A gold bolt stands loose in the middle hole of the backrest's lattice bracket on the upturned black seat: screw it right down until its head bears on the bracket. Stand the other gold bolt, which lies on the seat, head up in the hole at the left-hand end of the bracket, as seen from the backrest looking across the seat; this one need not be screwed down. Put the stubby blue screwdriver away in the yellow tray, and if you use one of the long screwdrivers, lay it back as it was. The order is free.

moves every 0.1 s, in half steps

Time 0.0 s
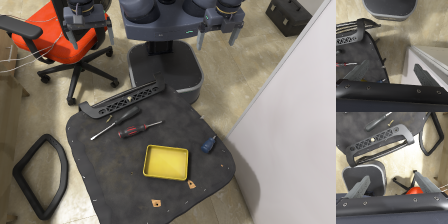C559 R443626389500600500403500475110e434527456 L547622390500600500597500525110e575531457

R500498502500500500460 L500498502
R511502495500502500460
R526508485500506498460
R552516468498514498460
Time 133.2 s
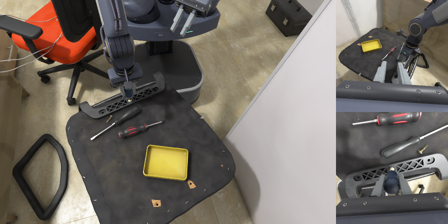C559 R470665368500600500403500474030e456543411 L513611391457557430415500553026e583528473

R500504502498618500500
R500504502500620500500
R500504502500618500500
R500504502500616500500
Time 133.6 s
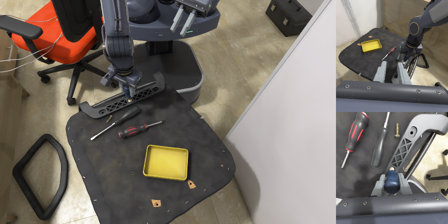C559 R470665368500600500416500555030e464542412 L513611391457557430415500553026e583528473

R500504502498616500500
R500504502498616500500
R500504502500616500500
R500504502500616500500
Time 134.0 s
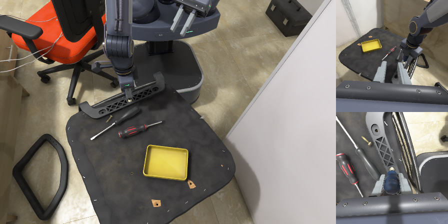C559 R470666368500600500474500597030e474542413 L513611391457557430415500553026e583528473

R502504502500616500500
R502504502500616500500
R502504502500618500500
R502504502500618500500
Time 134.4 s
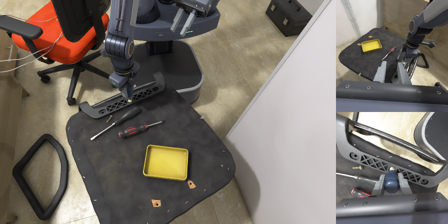C559 R470666369500600500563500578030e484544414 L513611391457557430415500553026e583528473

R502504502500618500500
R502504502500608500500
R500498502500568500500
R500490502500522500500
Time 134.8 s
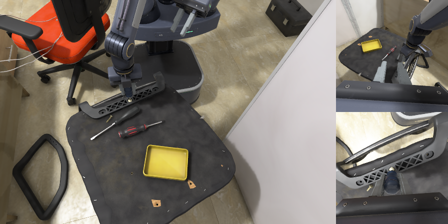C559 R470666369500600500598500519030e493548415 L513611391457557431415500553026e583528473

R500490502500460500500
R500492502500414500500
R498498500500392500500
R498498498498386500500
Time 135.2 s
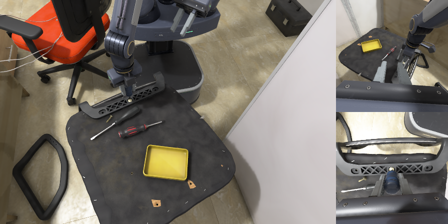C559 R470664369500600500577500564030e487545415 L513611391457557430415500553026e583527473

R500498500500386500500
R500498502500384500500
R500498500500384500500
R500498500500386500500
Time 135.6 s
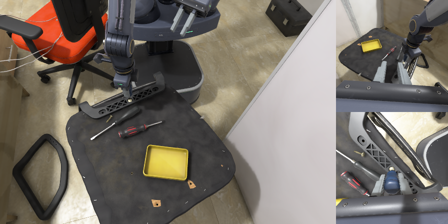C559 R470664369500600500514500599030e476542414 L513611391457557431415500553026e583527473

R500498500500388500500
R500498500500388500500
R500498500500388500500
R500498500500386500500
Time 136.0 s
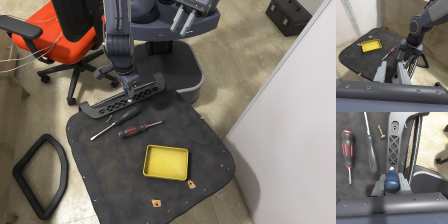C559 R470664368500600500429500570030e467541413 L513611391457557431415500553026e583528473

R500498500500386500500
R502498502500384500500
R502498502500388500500
R502500502500386500500
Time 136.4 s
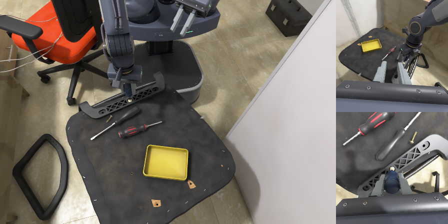C559 R470664368500600500400500493030e458542413 L513611391457557431415500553026e583528473

R502500502500388500500
R500498502500386500500
R500498502500386500500
R502498502500386500500
